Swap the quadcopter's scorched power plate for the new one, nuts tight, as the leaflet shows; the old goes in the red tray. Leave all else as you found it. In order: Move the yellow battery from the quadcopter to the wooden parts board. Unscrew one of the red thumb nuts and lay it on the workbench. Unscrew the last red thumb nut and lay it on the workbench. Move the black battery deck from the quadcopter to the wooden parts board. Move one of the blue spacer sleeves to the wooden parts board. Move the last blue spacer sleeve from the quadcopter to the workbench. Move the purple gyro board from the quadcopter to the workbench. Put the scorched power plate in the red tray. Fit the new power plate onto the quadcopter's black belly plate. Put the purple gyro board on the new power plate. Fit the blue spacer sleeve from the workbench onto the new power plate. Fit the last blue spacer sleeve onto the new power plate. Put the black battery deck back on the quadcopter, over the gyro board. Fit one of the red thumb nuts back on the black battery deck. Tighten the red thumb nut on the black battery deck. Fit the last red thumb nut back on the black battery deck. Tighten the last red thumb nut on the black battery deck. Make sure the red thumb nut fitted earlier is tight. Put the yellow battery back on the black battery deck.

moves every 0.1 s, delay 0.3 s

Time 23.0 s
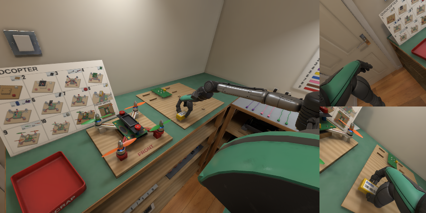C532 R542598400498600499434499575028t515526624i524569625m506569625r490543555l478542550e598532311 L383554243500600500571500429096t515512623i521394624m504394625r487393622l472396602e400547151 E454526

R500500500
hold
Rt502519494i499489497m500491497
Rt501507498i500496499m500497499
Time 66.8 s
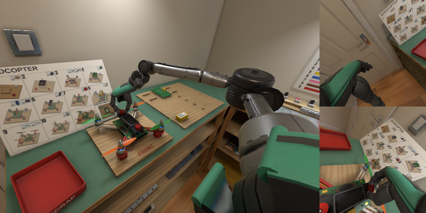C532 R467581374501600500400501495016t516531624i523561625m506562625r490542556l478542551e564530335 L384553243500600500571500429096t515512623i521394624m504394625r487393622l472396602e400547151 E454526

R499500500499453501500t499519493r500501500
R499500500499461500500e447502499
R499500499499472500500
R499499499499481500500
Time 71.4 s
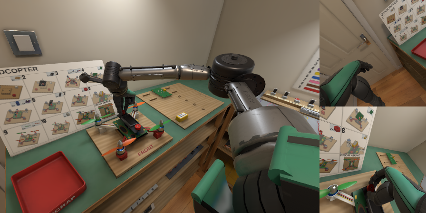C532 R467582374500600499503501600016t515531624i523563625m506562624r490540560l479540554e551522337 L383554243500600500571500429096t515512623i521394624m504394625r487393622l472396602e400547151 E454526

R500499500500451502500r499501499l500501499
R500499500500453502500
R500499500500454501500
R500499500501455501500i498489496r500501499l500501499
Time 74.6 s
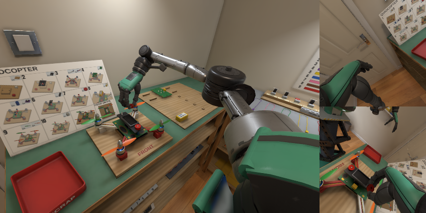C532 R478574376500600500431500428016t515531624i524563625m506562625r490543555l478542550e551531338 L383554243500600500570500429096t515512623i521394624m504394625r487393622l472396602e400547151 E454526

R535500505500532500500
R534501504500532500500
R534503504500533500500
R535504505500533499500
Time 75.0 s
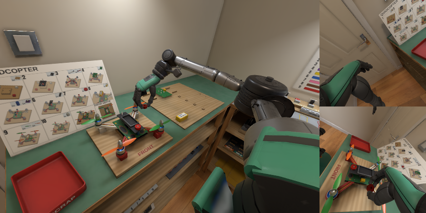C532 R493574378500600499405500468016t515531624i524563625m506562625r490543555l478542550e574533331 L383554243500600500571500429096t515512623i521394624m504394625r487393622l472396602e400547151 E454526

R535504505500532499500
R534504504500532500500e525511473
R534505504500533500500e522513474 Le500499500
R533508505500532500500
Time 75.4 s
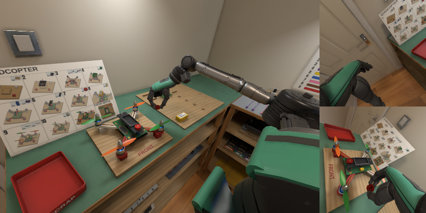C532 R508575380500600500401500516016t515531624i524563625m506562625r490543555l478542550e590538320 L383554243500600500571500429096t515512623i521394624m504394625r487393622l472396602e400547151 E454526

R527523504500526500500
R521543502499519499500
R511550501500511499500
R504548500t503518495i498489497m499493498e503501497
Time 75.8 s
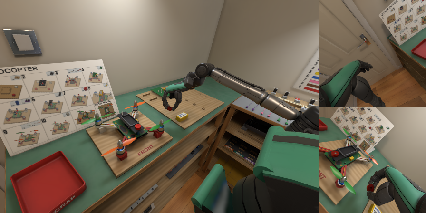C532 R522578381499600500419499559016t515531624i524563625m506562625r490543555l478542550e600542308 L383553243500600500571500429096t515512623i521394624m504394625r487393622l472396602e400547151 E454526

R500537499t503520493i498488496m499492497e500501501
R500524499e499501503
R500513500e499500502
R500507500t502513496i498491497m500495498e499500502
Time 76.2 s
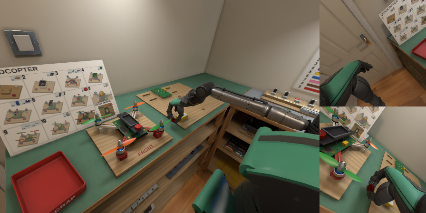C532 R528597382500600500432500573016t515531624i524563625m506562625r490543555l478542550e603542304 L383554243500600500571500429096t515512623i521394624m504394625r487393622l472396602e400547151 E454526

R500503500e500500501
Re500500500
Rt501514496
hold
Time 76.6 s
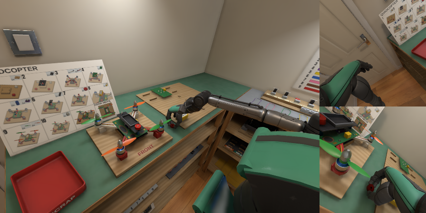C532 R528604382500600500432500573016t515531624i524563625m506561625r490543555l478542550e603543305 L384553243500600500571500429096t515512623i521394624m504394625r487393622l472396602e400547151 E454526

hold
hold
hold
R500499499
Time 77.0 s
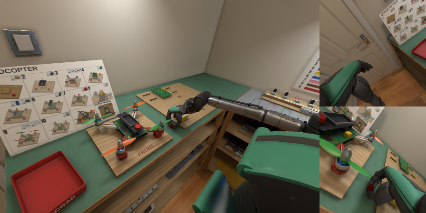C532 R528604382500600500432500573016t515531624i523563625m506561625r490543555l478542550e603543305 L384554243500600500571500429096t515512623i521394624m504394625r487393622l472396602e400547151 E454526

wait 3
Rt500507498i500495499m500498499
Rt499500500i500499500m500499500
Rt500499500i500501500m500501500
Rt500499500i499502500m500502500
Rt501499500i500503500m500503500
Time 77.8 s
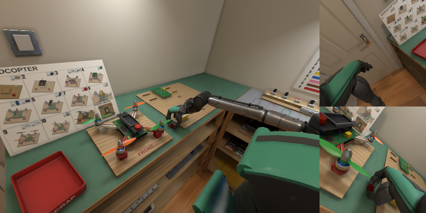C532 R528604382500600500432500573017t515531624i523563625m506562625r490543555l478542550e603543304 L384554243500600500571500429096t515512623i521394624m504394625r487393622l472396602e400547151 E454526

Rt500498500i500503500m500503500
Rt500495500i500505500m500506500r500498504l500498503
Rr500499503l500499503
Ri500502500r500498507l501498506
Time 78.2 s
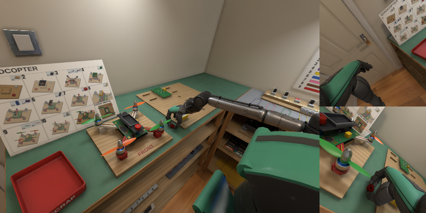C532 R528604382500600500432500573021t515528624i523566625m506564625r490543555l478542550e603543304 L384554243500600500571500429096t515512623i521394624m504394625r487393622l472396602e400547151 E454526

Rm501502500r500499504l501499503
R500499500i501500500l501498503
Rr500500502l501499503
R500495500
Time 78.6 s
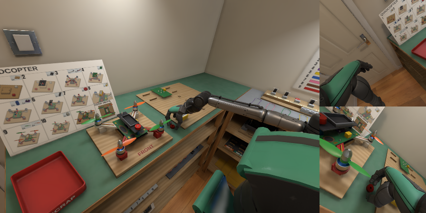C532 R528604382500600500432500573031t515524624i523570625m506570625r490541559l478540554e603543305 L384554243500600500571500429096t515512623i521394624m504394625r487393622l472396602e400547151 E454526

R500488500r500500502l500500502
R500476500r500500502
R500464500l500500501
R497456498e500501501
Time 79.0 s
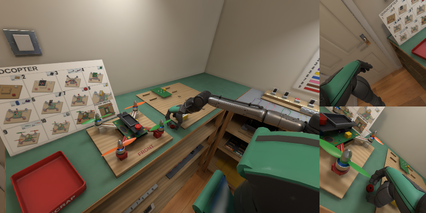C532 R528603382500600500432500573032t515524624i524570625m507571625r490541564l479539558e603543304 L384554243500600500571500429096t515512623i521394624m504394625r487393622l472396602e400547151 E454526

R493451495e498502503
R483456488
R471468479
R461481472
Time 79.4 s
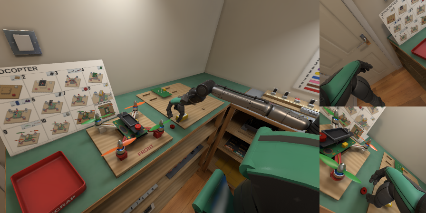C532 R527590382500600500432500573032t515524624i524570625m507571625r490541565l479539559e603543304 L384554243500600500571500429096t515512623i521394624m504394625r487393622l472396602e400547151 E454526

R457490469
R456496468
R456499467
R458499468
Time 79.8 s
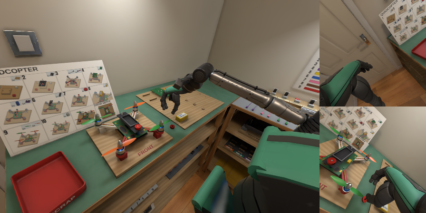C532 R516576374500600500432500573032t515524624i524570625m507571625r490541565l479539559e601542307 L383554243500600500571500429096t515512623i521394624m504394625r487393622l472396602e400547151 E454526

R461499470
R469499477
R480500485499499500500
R489500491
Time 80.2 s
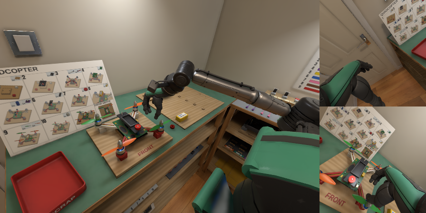C532 R498574360500600500432500573032t515524624i524570625m507571625r490541565l479539559e595539315 L383554243500600500571500429096t515512623i521394624m504394625r487393622l472396602e400547151 E454526

R495500495
R497499498
hold
R499500500
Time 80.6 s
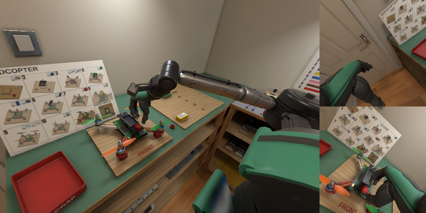C532 R488574353500600500431500573032t515524624i524570625m507571625r490541565l479539559e589537321 L383554243500600500571500429096t515512623i521394624m504394625r487393622l472396602e400547151 E454526

hold
hold
hold
R500500499501506500500
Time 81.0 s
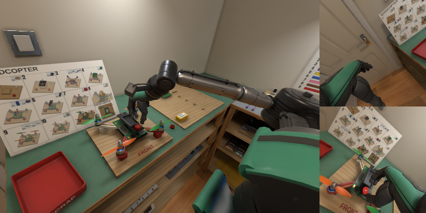C532 R487574352500600499431500573032t515524624i524570625m507571625r490541565l479539559e588537322 L383554243500600500571500429096t515512623i521394624m504394625r487393622l472396602e400547151 E454526

R500500499501513500500
R500501499501523500500
R500503499502532500500
R499504499502539499500
R499504499502544499500e460490524
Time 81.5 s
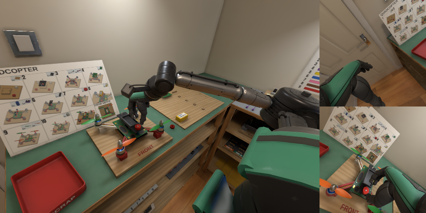C532 R487574352500600500438500578032t515524624i524570625m507571625r490541565l479539559e587536322 L383554243500600500571500429096t515512623i521394624m504394625r487393622l472396602e400547151 E454526

R499503500502546498500e453487524
R499502500503546498500
R499504499503545498500e450490516
R498504499502543498500e454476510 Le501497498
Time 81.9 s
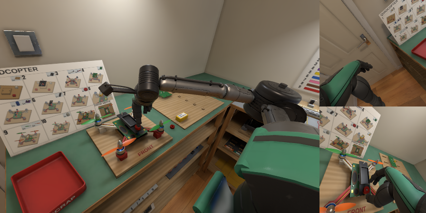C532 R487576352500600502487498599032t515524624i524570625m507571625r490541565l479539559e576535330 L383554243500600500571500429096t515512623i521394624m504394625r487393622l472396602e400547151 E454526

R499504498502543498500e456462503 Le500499500
R500503499502544498500e460464499
R500502500502539499500e467474497
R500506500501531499500e475484497
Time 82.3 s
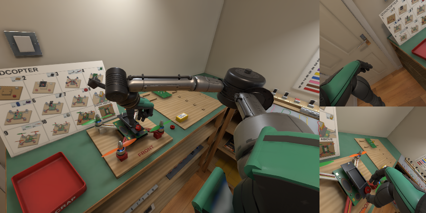C532 R487578352503600504550495587032t515524624i524570625m507571625r490541565l479539559e557528337 L383554243499600500571500429096t515512623i521394624m504394625r487393622l472396602e400547151 E454526

R500507500501519499500
R500507500
R500506500500502500500
R500504500
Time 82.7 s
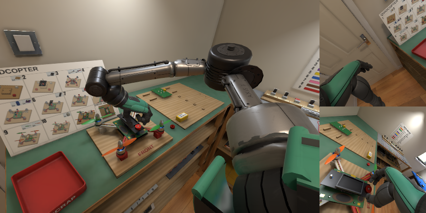C532 R487580352507600504588492547032t515524624i524570625m507571625r490541565l479539559e543516336 L383554243500600500571500429096t515512623i521394624m504394625r487393622l472396602e400547151 E454526

hold
hold
hold
hold
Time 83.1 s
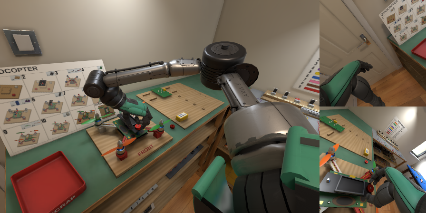C532 R487582352508600504591491540032t515524624i524570625m507571625r490541565l479539559e541517336 L384553243500600500571500429096t515512623i521394624m504394625r487393622l472396602e400546151 E454526

hold
Rt500505500i500495500m500496500
Rm500490500
Rt500505500i500494500m500490500
Rt500505500i500494500m500495500
R500500500t500504500i500495500m500501499
Rt500501500i499498500m500497499
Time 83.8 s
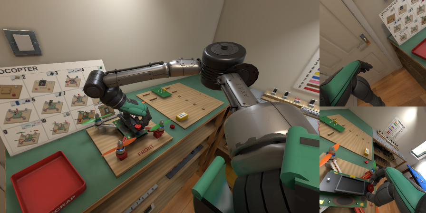C532 R487582352508600504591491540023t515528624i524566626m507565626r490541565l479539559e541517336 L384554243500600500571500429096t515512623i521394624m504394625r487393622l472396602e400547151 E454526

Rt501508497i499495498m499493497r500500499l500501499
Rt501514495i498492497m499489497r500500497l501500497
R500501499500499500500t502516495i499491497m499489496
R500500499499495500500t501513496i499493498m500492497r500500497l501500497
R500500499499489500500t501514496i499492498m500492497r500500497l501500497
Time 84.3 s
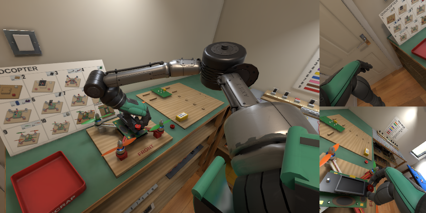C532 R487582352508600504591491540018t515530624i524563626m507564626r490541565l479539559e541517336 L384554243500600500571500429096t515512623i521394624m504394625r487393622l472396602e400547151 E454526

R500500500500483500500t501516495i498491497m500491497
R500500500500478500500t500514496i498492497m500492497r500500497l500500498
R500500500500472501500t500516495i498491497m500491496l500500498e520498498
R500501499500469501500t500515495i498492497r500501497
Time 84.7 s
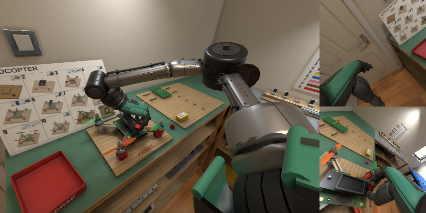C532 R487582352508600504588492547016t516531624i524562626m506562625r490541561l479539555e542517336 L384554243500600500571500429096t515512623i521394624m504394625r487393622l472396602e400547151 E454526

R500500499500468501500t500513496i499493498m500493497l500501498
R501500499500469500500t500515495i498492497m500492497
R500500499500472500500t500514496m500492497r499501499e528505495
R500500500500478500500r499501499l500501499
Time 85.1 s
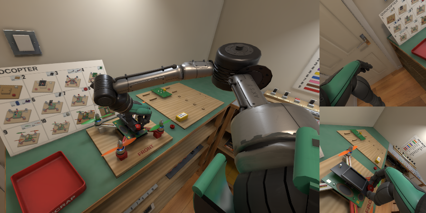C532 R487582352505600506564492577016t516531624i524562625m506561625r491541558l479539553e550517335 L383554243500600500571500429096t515512623i521394624m504394625r487393622l472396602e400547151 E454526

R500500499500484501500t500517494i498491497m500491496
R500500499500490501500t500516494r500501499l500501500
Rt500517494l500501500
R500500500500499500500t501519494i499489497m500490496
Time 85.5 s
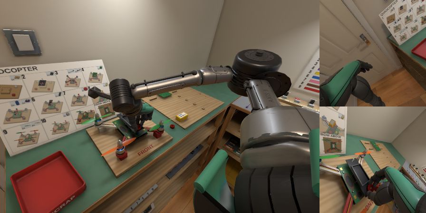C532 R487582352503600508528492596016t515531624i524562625m506562625r490542557l479540551e562519333 L384553243500600500571500429096t515512623i521394624m504394625r487393622l472396602e400547151 E454526

Rt500517494i499490497m500491496
Rt500512496i499493498m500493497
R500500500500498500500t500515495i498492497m499491496
R500500500500492500500t500512496i498493498m500493497
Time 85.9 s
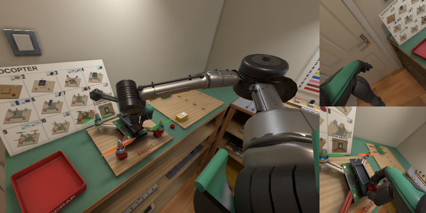C532 R487582351501600508520492598015t515531624i524562625m506562625r490543556l478541551e565520333 L384553243500600500571500429096t515512623i521394624m504394625r487393622l472396602e400547151 E454526

R500500500500484500500e521518496
R501500499500474501500
R502500500500465501500t501514496
R502500500500457501500t501516495i498492497m499492497
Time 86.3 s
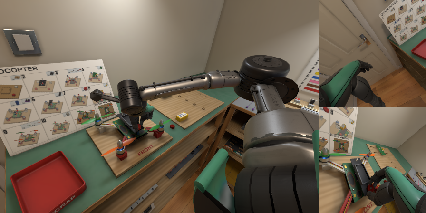C532 R487582351501600508515492599016t515531624i524562625m506562625r490543556l478542551e567521332 L384553243500600500571500429096t515512623i521394624m504394625r487393622l472396602e400547151 E454526

R502500500500452501500t501518495i498490497m499491497
R502500500500450501500t501519494m499490496
R501501500500450501500m500490496e525518477
R501501501500451501500i498489496
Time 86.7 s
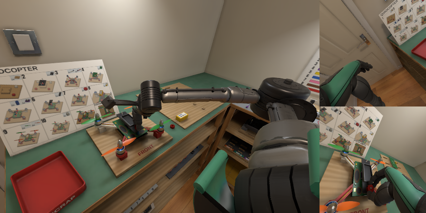C532 R487582351497600507467492594016t515531624i524562625m506562625r490543556l478542551e583534325 L384553243500600500570500429096t515512623i521394624m504394625r487393622l472396602e400547151 E454526

R501500501500453501500
R501500501499454502500
R500501501499453501500
R500501500499452501500
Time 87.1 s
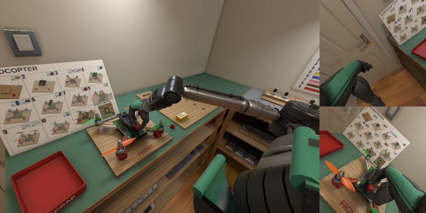C532 R487582351494600504413492549015t515532624i524563625m506562625r490543556l478542551e594542316 L384553243500600500571500429096t515512623i521394624m504394625r487393622l472396602e400547151 E454526

R500501500499450501500
R499501500499449501500
R499500500499449500500e455477528
R499500500499454500500
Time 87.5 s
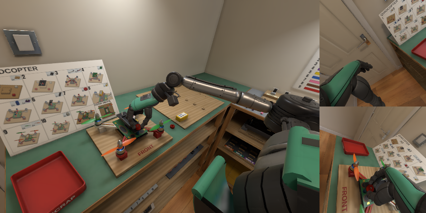C532 R488582352492600499402492484015t515532624i524562625m506562625r490543556l478542551e589539321 L384553243500600500571500429096t515512623i521394624m504394625r487393622l472396602e400547151 E454526

R499501499499461500500
R499501499499471500500e468491513
R499500499499480499500
R500500499500489499500
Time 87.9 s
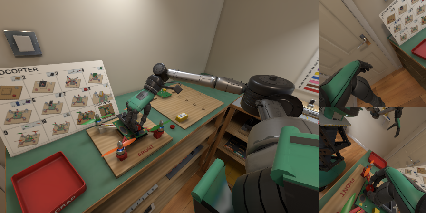C532 R487583352494600494436491423015t515532624i524562625m506562625r490543556l478542551e572531332 L383554243500600500571500429096t515512623i521394624m504394625r487393622l472396602e400547150 E454526

hold
hold
R500497499500508499500t500515495i499492497m500493497
R500494499500518499500t500506498i499497499m500497499
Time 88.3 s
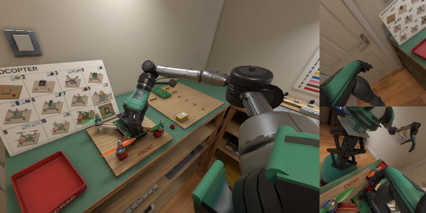C532 R487582352496600492463491407015t515531624i524562625m506561625r490543556l478542551e563528335 L384554243500600500571500429096t515512623i521394624m504394625r487393622l472396602e400546151 E454526

R501494499500534500500t501500500i500501500m500501500
R502496499500547500500t501499500i500502500m500501500
R503499498500554500500t501495501i500505501m500504501
R501499498500555500500t501495500i500504500m500503500
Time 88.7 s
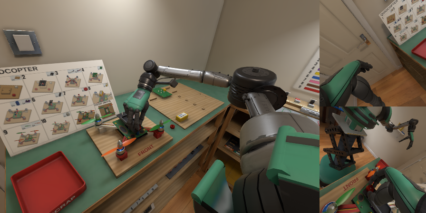C532 R487582352496600492453491412015t514531624i524561625m506562625r490543556l478542551e566529334 L384554243500600500571500429096t515512623i521394624m504394625r487393622l472396602e400547150 E454526

R500499499500553500500t500495500i500505500m500506500r500500501l500500501
R500499499500551500500m500506500r500500503l500499504e528519475
R500500499500549500500t500497501i500503501r500499503l500499503
R499500499501547500500r500498506l501498505
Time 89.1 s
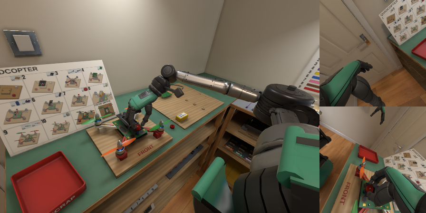C532 R488581352493600497406492466020t515529624i524565625m506564625r490543556l478542551e585536324 L383554243500600500571500429096t515512623i521394624m504394625r487393622l472396602e400547151 E454526

R499499499501546500500r500499504l500500503e502502496
R499499499501547500500m501500500r500500504l500500503
R499499500501549500500r500500502l500500502
R498500500501552499500r500500502
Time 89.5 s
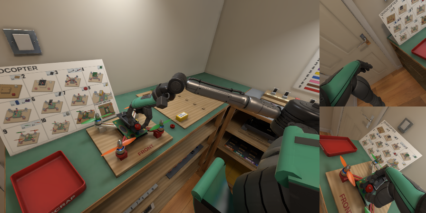C532 R488581351492600502407492536029t515525624i524569625m506570626r490541560l478540555e594541316 L384553243500600500571500429096t515512623i521394624m504394625r487393622l472396602e400547151 E454526

R498500500500555499500
R497499500501556499500r500500502l501500501e441465536 Le500500500
R498499500501556498500r500499501
R499498501501556497500r500499501
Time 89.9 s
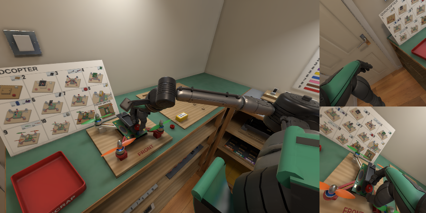C532 R488581351495600506452492588030t515525624i524569626m507570626r490541564l478540558e588538322 L383554243500600500571500429096t515512623i521394624m504394625r487393622l472396602e400547151 E454526

R499500500500556498500l500499501e436479515
R498500500500556498500e441475507
R499499501500554498500e448472500
R499501501500541498500e462482498
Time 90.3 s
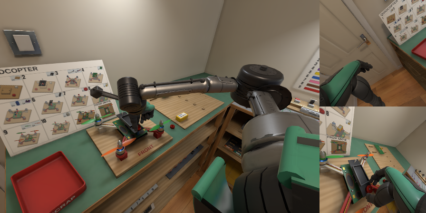C532 R487581352501600508531492595030t515525625i524569626m507570625r490540566l479540559e563526335 L383554243500600500571500429096t515512623i521394624m504394625r487393622l472396602e400547151 E454526

R500504500500527498500
R501504499500513499500
hold
hold
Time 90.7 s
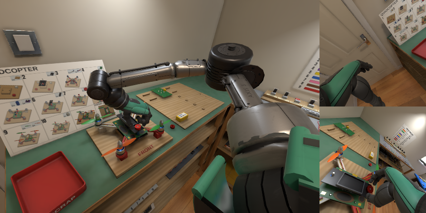C532 R487581352507600505586492550030t515525625i524569626m507570625r490540566l478539560e544516336 L384554243500600500571500429096t515512623i521394624m504394625r487393622l472396602e400547151 E454526

R500500500
Rt500503500i500496500m500497500
Rt500506500i500494500m500494500
Ri500494500
Rt500505500i500494500m500494500
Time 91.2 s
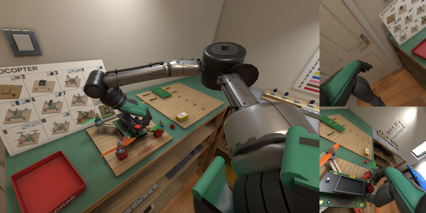C532 R487582352508600504591491540030t515525625i524569626m507570625r490540566l478539560e541517336 L384553243500600500571500429096t515512623i521394624m504394625r487393622l472396602e400547151 E454526

Rt500503499i500498499m500498499
Rt501511497i499495498m499495498r500500498l501501498
Rt502519494i498492497m499492496r500500497
Rt502521493i498491497m499490496l501500497
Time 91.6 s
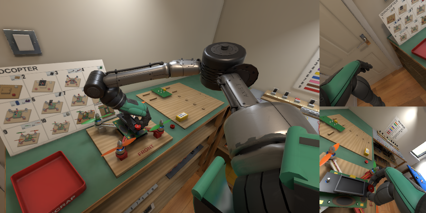C532 R487582352508600504591491540019t515529625i524562626m507564626r490540566l478539560e541517336 L384553243500600500571500429096t515512623i521394624m504394625r487393622l472396602e400547151 E454526

R500499500500499500500t502521493i499490497m500490496r500500497l501500497
R501499500500494500500r500500497
R501499500500486500500r500500497l500500498
R500499500500476500500i498490497m499490496r500500497l500500498e515497499
R500499500500466501500
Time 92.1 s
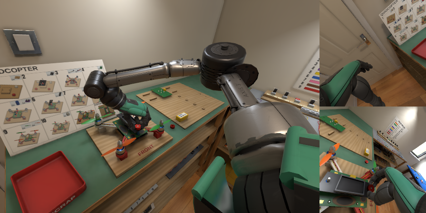C532 R487582352508600504591491541016t515531624i524562625m506563625r490540563l479539557e541517336 L384554243500600500571500429096t515512623i521394624m504394625r487393622l472396602e400547151 E454526

R501499499500457501500r500501497l500501498e535499496
R502500499500450501500
R501500499500447501500
R501500499500447501500t501520493r499501499l500501498e564539487
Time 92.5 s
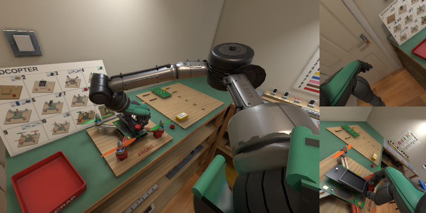C532 R487583352506600506573492568015t515531624i524561625m506563625r490540559l479539554e547517336 L383554243500600500571500429096t515512623i521394624m504394625r487393622l472396602e400547151 E454526

R502499500500447501500
R503499501500447501500
R502500501500446501500r500501499
R502500500500447501500
